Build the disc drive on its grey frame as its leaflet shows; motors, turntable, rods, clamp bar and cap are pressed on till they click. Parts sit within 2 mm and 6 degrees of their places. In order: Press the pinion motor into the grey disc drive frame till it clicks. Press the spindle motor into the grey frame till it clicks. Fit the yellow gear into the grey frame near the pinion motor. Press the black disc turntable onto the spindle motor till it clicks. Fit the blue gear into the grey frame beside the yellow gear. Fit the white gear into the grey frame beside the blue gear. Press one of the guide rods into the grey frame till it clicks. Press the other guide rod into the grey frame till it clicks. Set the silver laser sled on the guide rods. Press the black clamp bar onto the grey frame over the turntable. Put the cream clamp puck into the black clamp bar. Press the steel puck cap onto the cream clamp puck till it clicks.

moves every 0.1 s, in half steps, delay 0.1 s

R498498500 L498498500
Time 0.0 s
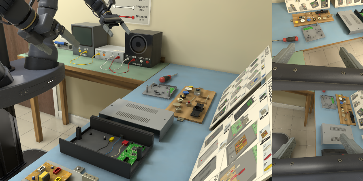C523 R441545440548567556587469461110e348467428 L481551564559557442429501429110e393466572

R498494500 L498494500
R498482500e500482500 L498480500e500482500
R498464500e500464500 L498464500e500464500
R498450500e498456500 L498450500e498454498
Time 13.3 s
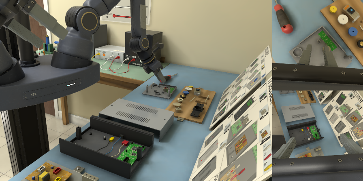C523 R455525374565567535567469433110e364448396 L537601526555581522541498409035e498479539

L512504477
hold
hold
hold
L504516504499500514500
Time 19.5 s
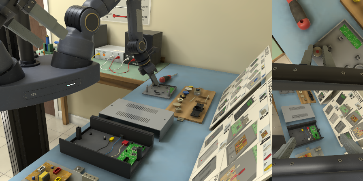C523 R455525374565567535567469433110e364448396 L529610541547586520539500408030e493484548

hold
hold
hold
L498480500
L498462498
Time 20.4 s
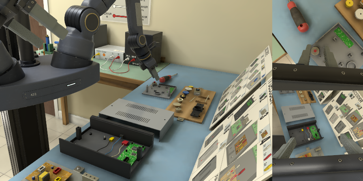C523 R455525374565567535567469433110e364448396 L529601539548586519537500407030e489475544

L525498393500538500500
L528500384500542500500
L528500376500544500500
L528500378500542500500
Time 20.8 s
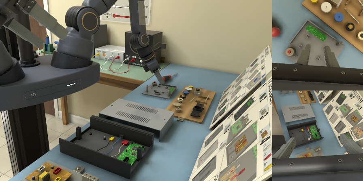C523 R455525374565567535567469433110e364448396 L535600518551586506511500401034e496475537

L528498380500542500500
L526498375498544500500
L526498375498544500500
L526498377498544500500
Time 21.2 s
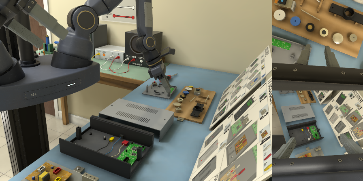C523 R455525374565567535567469433110e364448396 L541600492550586490480500402034e505478528

L521504395500538500500
L516510417500530498500
L509512449498518498500
L504510476498508500500
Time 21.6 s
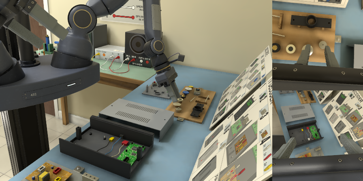C523 R455525373565567535567469433110e363448396 L546602469545586477454500411034e512480517

L500506494500502500500
hold
hold
hold
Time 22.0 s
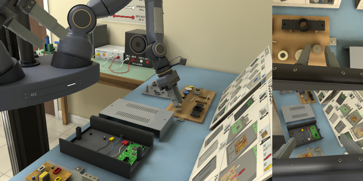C523 R455525374565567535567469433110e363448396 L546603466545586475451500413034e514483515

L502510500
L506524498
L508526497
L506522496
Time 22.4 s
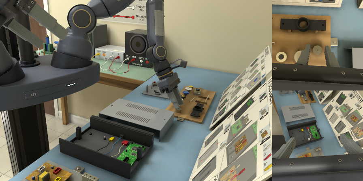C523 R455525374565567535567469433110e363448396 L548607465545586475451500413034e516487515

hold
L498502502
hold
L498500500498500500465
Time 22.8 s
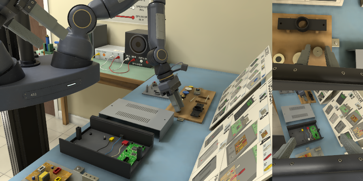C523 R455525374565567535567469433110e363448396 L548609465545586475451500413034e517488515

hold
hold
hold
hold
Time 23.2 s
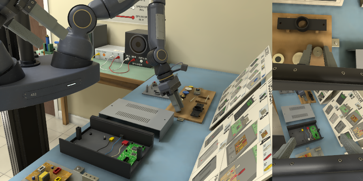C523 R455525374565567535567469433110e363448396 L548609465545586474451499413024e517489516

hold
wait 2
L498480502
L498464502
L493456510500498500500e475452488
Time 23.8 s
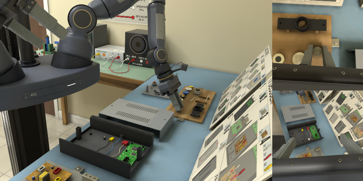C523 R455525374565567535567470433110e363448396 L548608465545586474451499413022e517488516

L488458525500494500500e470454498
L476472559500484500500e468470530
L464490592500476500500
L454498617500470500500
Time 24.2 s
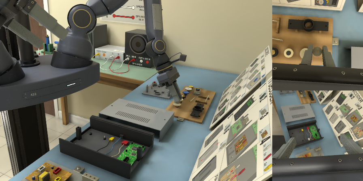C523 R455525373565567535567470433110e364447396 L546600471546586477455499411022e511479517

L449500629500468500500
L450498625500470500500
L452500617502472500500
L464510588502478500500
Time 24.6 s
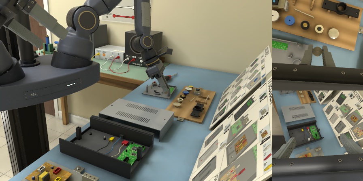C523 R455525374565567535567470433110e364447396 L536600497550586487476499403022e500477534

L476522555500484500500
L488528527
L495526510
L498516500
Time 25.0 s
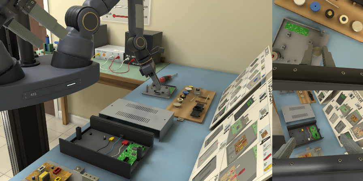C523 R455525374565567535567469433110e364447396 L531604510551586493488499401022e496481543

hold
L498498500
hold
hold
L498500500
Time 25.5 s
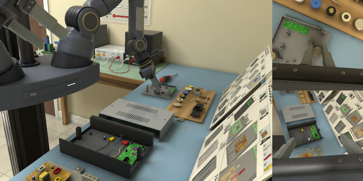C523 R455525374565567535567469433110e364447396 L531606510551586494488500401022e498483543

L498504502
L498506502500500498500
L498506502
L498504500
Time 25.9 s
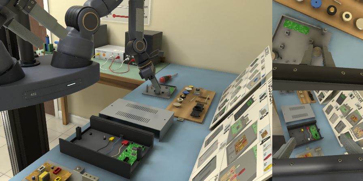C523 R455525374565567535567469433110e364447396 L530607510552585494488500401022e498484544

L500504500
L500506500
L498508502
L498508502
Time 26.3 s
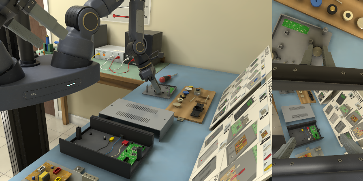C523 R455525374565567535567469433110e364447396 L531609510552585494488500401022e499486545

L498508502
L498510500
L500514500
L500516502
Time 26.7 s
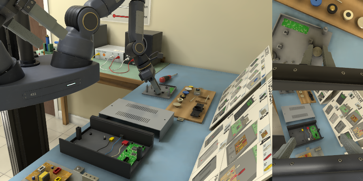C523 R455525374566567535567469433110e364447396 L531609510552585494488500401022e499488546

L500518502
hold
L500500500500500500500
L500500500500500502500
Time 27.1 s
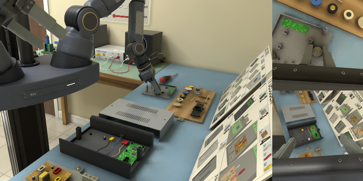C523 R455525374566567535567469433110e364447396 L531609510553585494488500401023e499488546

hold
hold
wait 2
L498500500500500500510
L498500500500500500508
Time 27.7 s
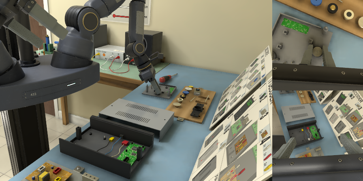C523 R455525374565567535567469433110e364447396 L531609510552585494488500401023e499488545

hold
hold
hold
hold
L498484502
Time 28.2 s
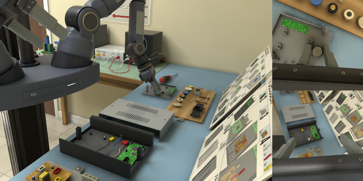C523 R455525374565567535567469433110e364447396 L531610510552585494488500401031e499488545

L500468502
L508460505500496500500
L523464512500490500503
L554478528500476500500
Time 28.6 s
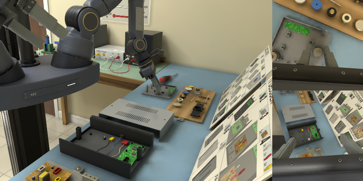C523 R455525374565567535567469433110e364447396 L531605511552585494489500401031e497482543

L585492546500462498500
L610498557500452498500
L620500564500446498500
L616502562500448498500
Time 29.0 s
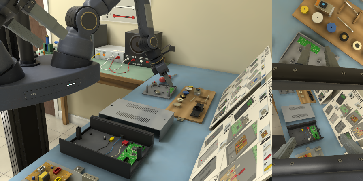C523 R455525374565567535567469433110e364447396 L548602520552585507514500401034e500479536

L606502557500452498500
L583502544500462498500
L552502526502474498500
L521502513
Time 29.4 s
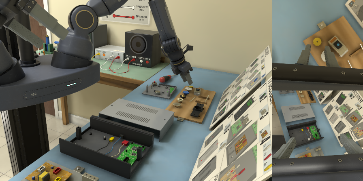C523 R456525374565567535567469433110e364447396 L572603532547584525548499412034e512483522

hold
hold
hold
L498498500
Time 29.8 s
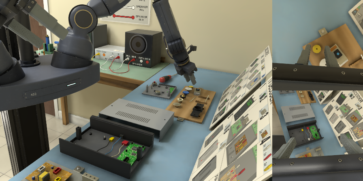C523 R455525374565567535567469433110e363447396 L574603532547584527551500414034e512483521

hold
L500504502
L504516506
L505524508
L506526506
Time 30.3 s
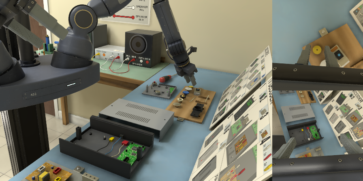C523 R455525374565567535567469433110e364447396 L575606533547584527551500414034e513485521

L504518502
hold
hold
hold
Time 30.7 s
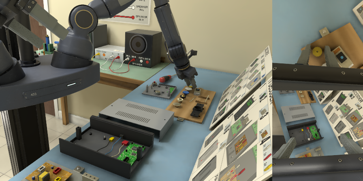C523 R455525374565567535567469433110e364447396 L575609534547584527550500414034e515489523

L498498500500498500466
hold
L498498500
hold
hold
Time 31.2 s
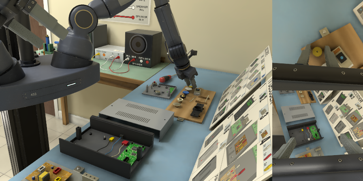C523 R455525374565567535567469433110e364447396 L575609534546584528551500414034e515489522

hold
hold
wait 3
L498482500
L496468500
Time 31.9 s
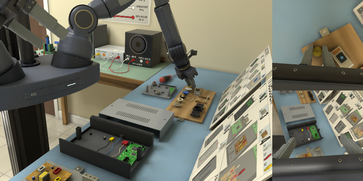C523 R455525374565567535567469433110e364447396 L575609534546584528551500414022e515489522

L486462499500496500500
L468464498500490500500
L430478493500476500500
L393492489500462500500
